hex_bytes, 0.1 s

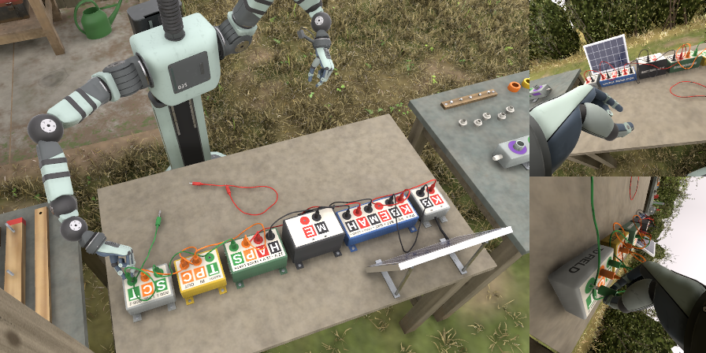R -402 1139 466, 26 67 -70, 95 -2 33, 5, tips 13 26 105, 14 49 106, 5 38 52, -9 36 47. L 175 984 1124, -42 84 -35, -64 0 77, 14, tips 13 -21 104, 13 -58 105, 5 -37 62, -8 -34 56. Base. Camera 1238, 0 81 58, 100 0 0

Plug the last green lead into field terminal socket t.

8097FD8047EF7FD814FFF80981B7EF8047EE7F8800800800800800800800800800800800800D2A800800800800800800800800800800800800800800800
